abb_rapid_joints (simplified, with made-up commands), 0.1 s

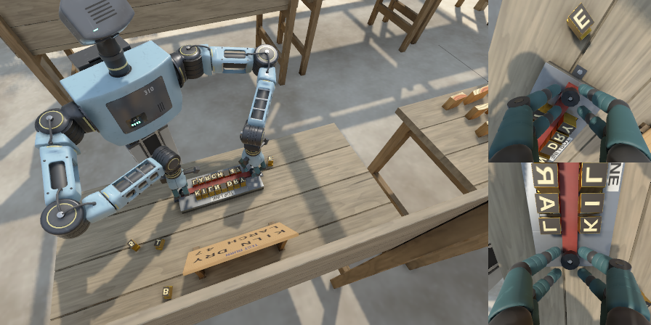R joints 76 30 -100 126 -110 84 -57, 299 -47 924, 1 0 -100, 91 -41 1, 24, tips 19 -20 131, 19 20 131, -19 20 131, -19 -21 131. L joints 86 58 -105 114 -100 74 64, 422 225 924, 1 0 -100, 99 12 1, 24, tips 19 20 131, 19 -20 131, -19 -20 131, -19 20 131. Torso joints 762. Base. Camera 797 -151 1791, -41 36 -84, 68 74 -1
T_ROB_R: MoveAbsJ [76.2,30.0,-99.6,126.4,-109.9,84.4,-57.3], v10, fine, tool0;
T_ROB_R: g_MoveTo 23.9;
T_ROB_R: Set_thumb [18.6,-20.1,131.0];
T_ROB_R: Set_index [18.6,20.0,131.0];
T_ROB_R: Set_middle [-18.6,19.9,131.0];
T_ROB_R: Set_ring [-18.6,-20.5,131.1];
T_ROB_L: MoveAbsJ [86.4,58.3,-105.0,114.1,-99.8,74.3,64.2], v10, fine, tool0;
T_ROB_L: g_MoveTo 24.0;
T_ROB_L: Set_thumb [18.7,20.0,131.1];
T_ROB_L: Set_index [18.6,-20.2,130.8];
T_ROB_L: Set_middle [-18.6,-20.2,130.9];
T_ROB_L: Set_ring [-18.6,19.8,131.0];
Set_torso [761.5];
Set_base [0.0,0.0,0.0];

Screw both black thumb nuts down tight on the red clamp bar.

T_ROB_R: MoveAbsJ [79.5,29.6,-102.2,126.2,-107.8,81.9,-89.3], v150, fine, tool0;
T_ROB_R: g_MoveTo 23.7;
T_ROB_R: Set_thumb [18.7,-19.7,131.3];
T_ROB_R: Set_index [18.6,19.9,131.1];
T_ROB_R: Set_middle [-18.6,19.8,131.1];
T_ROB_R: Set_ring [-18.6,-20.2,131.0];
T_ROB_L: MoveAbsJ [84.6,58.5,-102.7,114.0,-100.3,75.4,97.4], v100, fine, tool0;
T_ROB_L: g_MoveTo 23.9;
T_ROB_L: Set_thumb [18.7,20.0,131.2];
T_ROB_L: Set_index [18.6,-20.1,131.6];
T_ROB_L: Set_middle [-18.6,-20.6,131.0];
T_ROB_L: Set_ring [-18.6,19.7,131.0];
Set_base [0.0,0.2,0.0];
